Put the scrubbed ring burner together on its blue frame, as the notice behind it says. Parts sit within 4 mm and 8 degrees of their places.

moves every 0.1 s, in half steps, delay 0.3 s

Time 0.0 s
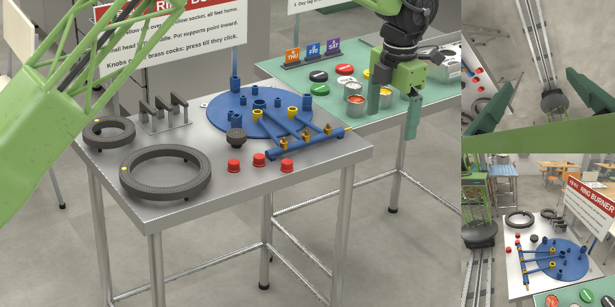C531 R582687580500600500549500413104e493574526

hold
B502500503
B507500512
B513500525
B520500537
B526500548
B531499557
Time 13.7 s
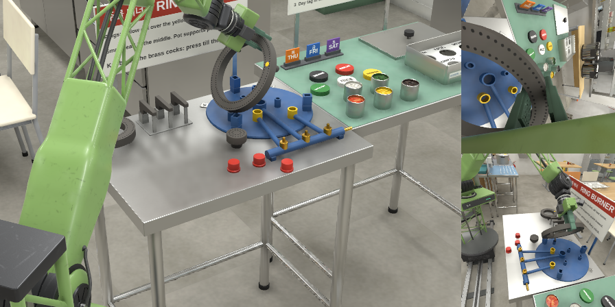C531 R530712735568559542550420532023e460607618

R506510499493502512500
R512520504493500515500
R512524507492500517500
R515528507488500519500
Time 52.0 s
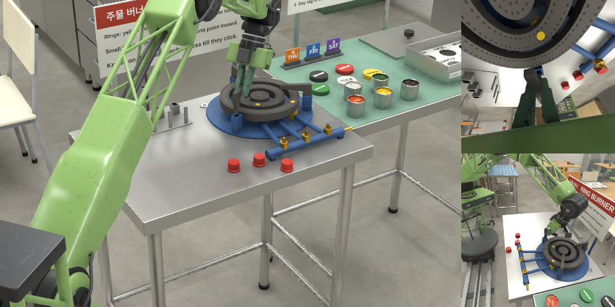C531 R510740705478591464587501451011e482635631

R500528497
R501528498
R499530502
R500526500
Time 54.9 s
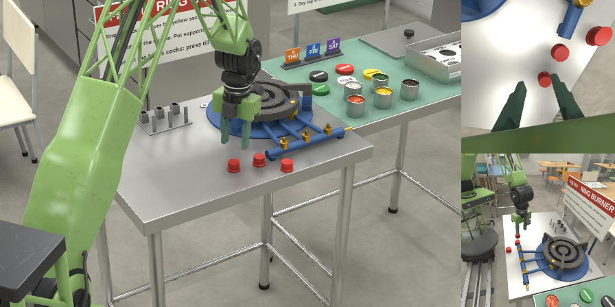C531 R506751661497600497587501451047e476597601

R501502498
hold
hold
R500520500
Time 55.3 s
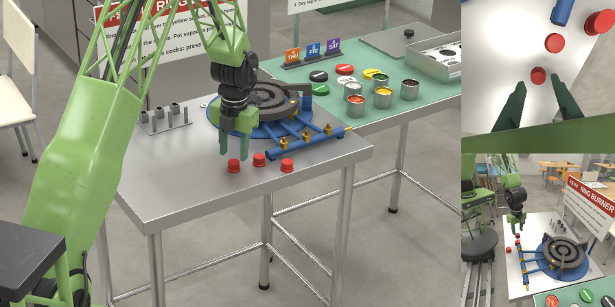C531 R506754656499600500587501451047e477595598

R500538500
R502544501
R500534500500500500460
R500520500500500500460
R500508500500500500460
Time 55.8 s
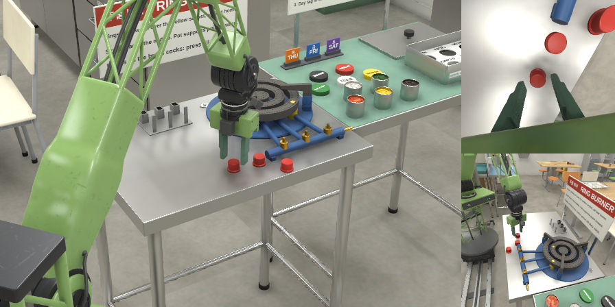C531 R506759656499600500587501451047e478598601

R500498500501500498467
R500500500
hold
R500496500
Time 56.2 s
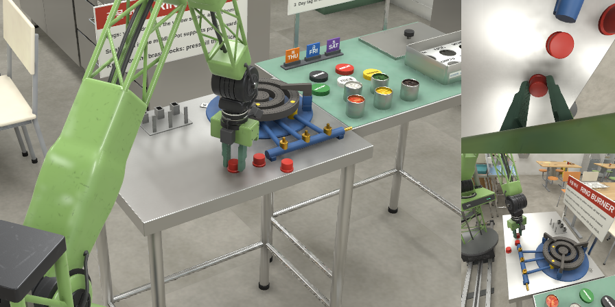C531 R506763656499600500587501451030e479601603

R502480501
R509462505
R534450519
R560450534
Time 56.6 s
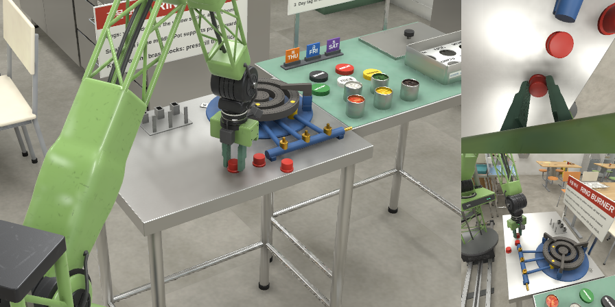C531 R506763656500600500587500451030e479600603

R580458544
R592468551
R598480556500500500500
R598486556
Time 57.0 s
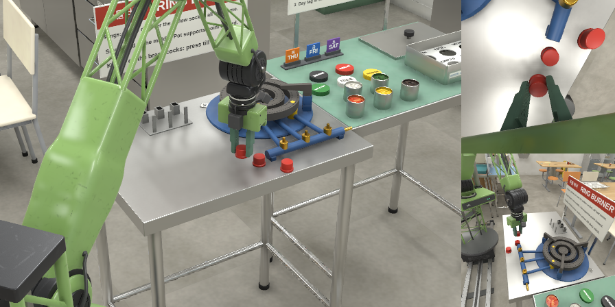C531 R513753660500600500587500451030e480597599

R598486556
R601488556
R601492556
R598496556
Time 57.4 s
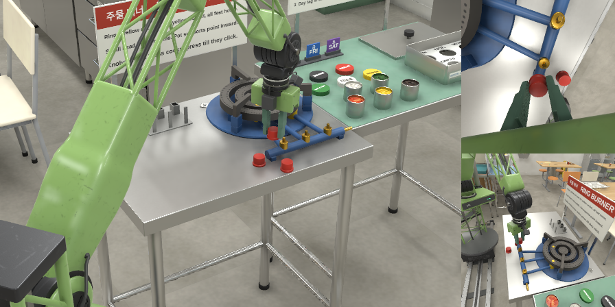C531 R533748672499600499587501451030e490604601

R589500552
R576506542
R553514529
R529518518
